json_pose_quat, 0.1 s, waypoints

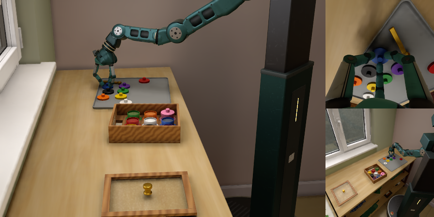R 624 268 28, 0 0 -100, -64 -77 0, 26, tips 0 -21 152, 18 10 152, -19 11 152. Base. Camera -879 1620 710, 61 -70 -37, -76 -65 0
{"arm": {"position": [0.624, 0.268, 0.028], "rotation": [0.001, 0.941, -0.339, 0.002], "gripper": 0.026, "thumb": [0.000, -0.021, 0.152], "index": [0.018, 0.010, 0.152], "middle": [-0.019, 0.011, 0.152]}, "base": [0.000, 0.000, 0.000]}

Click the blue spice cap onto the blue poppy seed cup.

{"arm": {"position": [0.624, 0.268, 0.026], "rotation": [0.001, 0.941, -0.339, 0.001], "gripper": 0.023, "thumb": [0.000, -0.018, 0.152], "index": [0.016, 0.009, 0.152], "middle": [-0.017, 0.010, 0.152]}, "base": [-0.002, 0.000, 0.000]}
